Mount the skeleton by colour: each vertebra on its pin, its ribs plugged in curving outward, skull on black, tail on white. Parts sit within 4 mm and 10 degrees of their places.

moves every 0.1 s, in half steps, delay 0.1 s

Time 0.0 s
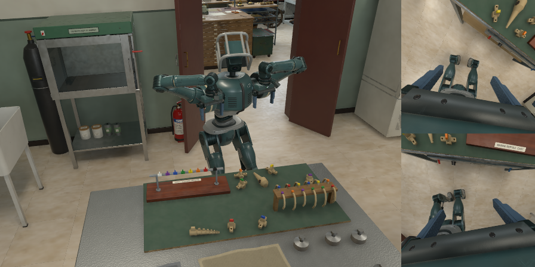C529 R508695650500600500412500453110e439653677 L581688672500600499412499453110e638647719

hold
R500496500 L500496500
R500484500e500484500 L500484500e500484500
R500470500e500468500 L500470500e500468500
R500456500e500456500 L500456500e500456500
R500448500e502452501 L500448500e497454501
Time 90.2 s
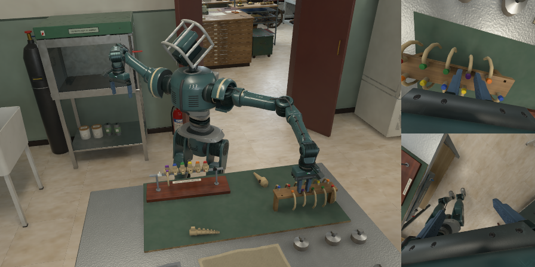C529 R384666668500600500414500552110e372624741 L606736539500600500401500483028e596663612

hold
hold
L500498500500500500472
hold
hold
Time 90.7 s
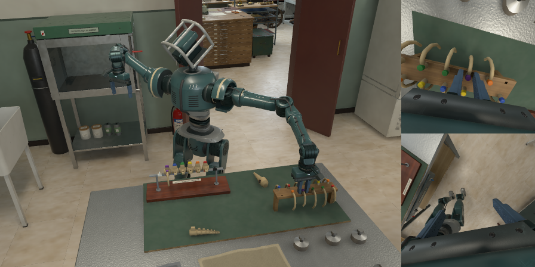C529 R384666668500600500414500552110e372624741 L606737539500600500401500483018e596663611

hold
hold
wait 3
L500488500
L500472500
L497444501
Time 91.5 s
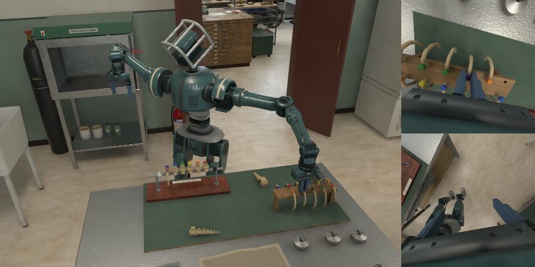C529 R384666668500600500414500552110e372624741 L606735539500600500401500483011e596663611

L495418501500502500500
L479396504500508500500
L459390511500516500500
L432402519502530501500
L410422525502542501500e508498514
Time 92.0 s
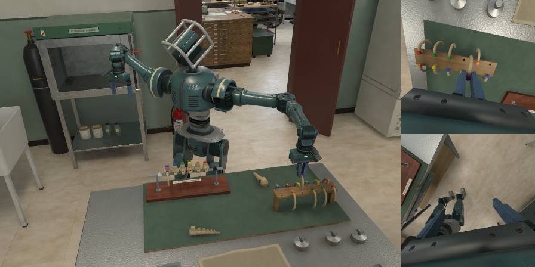C529 R384666668500600500414500552110e372624741 L600712541500600499400500491011e598660616

L391448530502554501500e506504510
L380470533502562501500
L374488536503570502500
L372494535503574502500
L370498534503576502500
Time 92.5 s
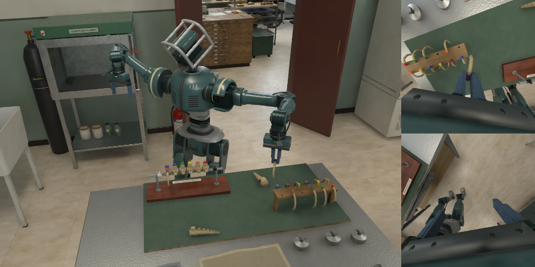C529 R384666668500600500414500552110e372624741 L571701549500600500410500543011e599660618

L370498534503578502500
L372498535503580502500
L374494536501582503500
L374494536501582503500
L375494534502582504500
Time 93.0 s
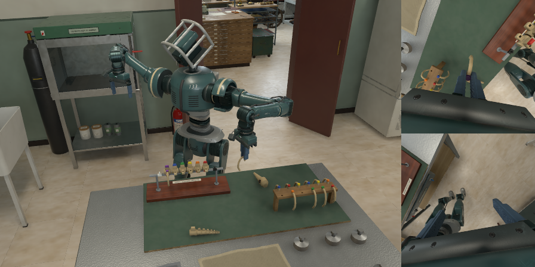C529 R384666668500600500414500552110e372624741 L538700558500600501460499592011e594662608

L376496533502582504500e439510429
L375496534501582503500e430504428
L375494534501582503500
L375494534501580503500
L376494533502578504500
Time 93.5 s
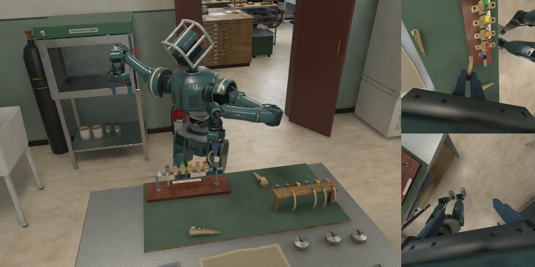C529 R384666668500600500414500552110e372624741 L506698568500600502533498594011e577665590

L377496534502576504500e398490444
Re500500500 L376494535501574503500e395470454
L377494534501572503500e390470463
L375504534501568503500e383486470
L378520532501562503500e387504480
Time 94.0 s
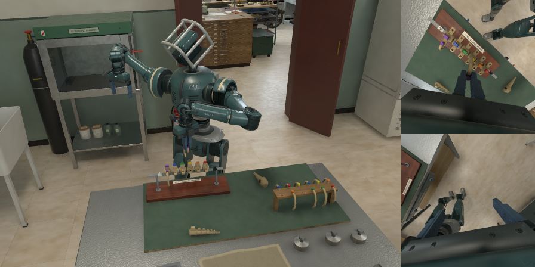C529 R384666668500600500414500552110e372624741 L473697577501600504585497553011e549662577

L392544528500552504500e402518490
L413566524500542504500e426528497
L442576517501526503500
L466572508501514503500
L485558503501506503500
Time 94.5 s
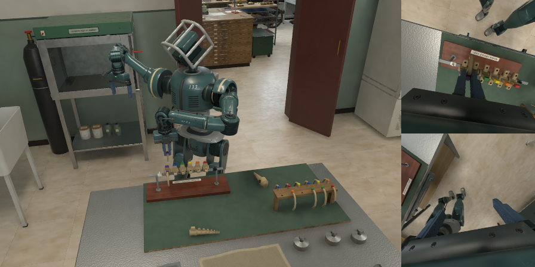C529 R384666668500600500414500552110e372624741 L451711583500600504599499517011e525666574

L492546502
L497530501500502500500
L497520501
L500510500
hold
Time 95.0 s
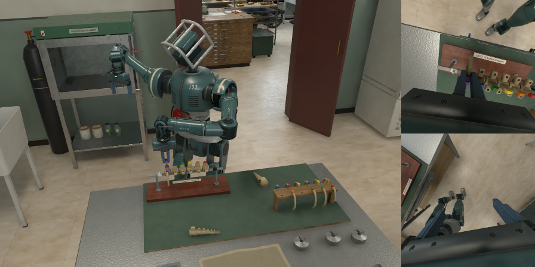C529 R384666668500600500414500552110e372624741 L449720584500600504599500514011e524672575

hold
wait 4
L500502500
L502506501502498501500
L501510503
L501512503501498503500
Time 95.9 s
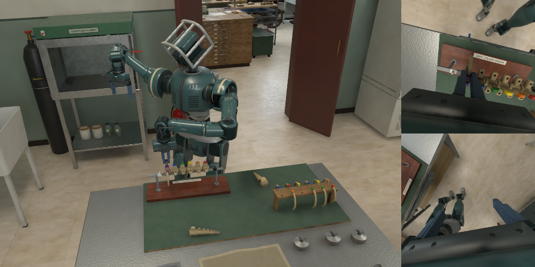C529 R384666668500600500414500552110e372624741 L449721584500600505599500515011e524672575

L499512502
L500512500
L500510500
L500512500
L500512500
